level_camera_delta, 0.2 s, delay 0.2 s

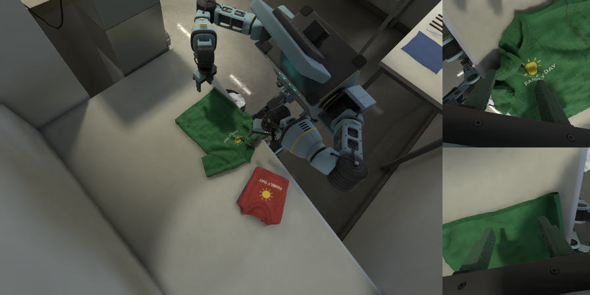R -3 1008 766, -1 100 1, 73 0 68, 63. L 242 983 483, -19 98 7, -98 -19 3, 56. Base. Camera 1117, 7 92 39, 100 -8 0

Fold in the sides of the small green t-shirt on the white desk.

R513526499500496500495 L506517507500528508496 B500500500
